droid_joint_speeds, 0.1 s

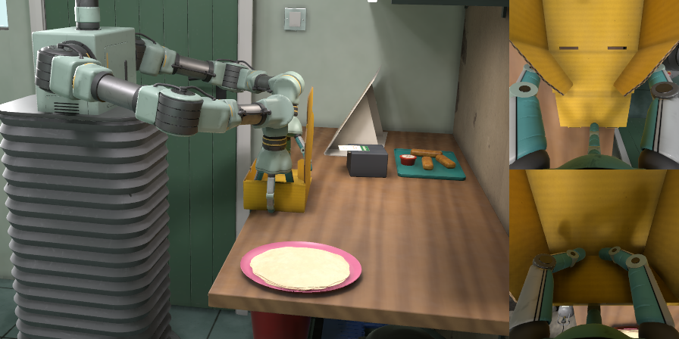R joints 80 24 -90 81 -126 98 -124, 555 -107 18, -1 6 -100, 88 -47 -4, 30, tips 0 -24 146, 17 7 146, -23 13 147. L joints 70 41 -74 90 -123 96 -129, 542 181 36, 2 -29 -96, -84 -52 14, 142, tips 0 80 146, 72 -42 146, -77 -44 143. Torso joints 345. Base. Camera 808 -1656 558, -18 94 -28, 98 20 2

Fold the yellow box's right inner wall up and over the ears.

[0.00, 0.01, 0.00, -0.02, 0.01, -0.01, -0.02, 0.80, 0.000, 0.000, 0.000, 0.000, 0.000, 0.000, 0.000, 0.000, 0.000, 0.00, 0.00, 0.00, 0.00, 0.00, 0.00, 0.00, 0.04, 0.000, 0.000, 0.000, 0.000, 0.000, 0.000, 0.000, 0.000, 0.000, 0.000, 0.000, 0.000, 0.00]
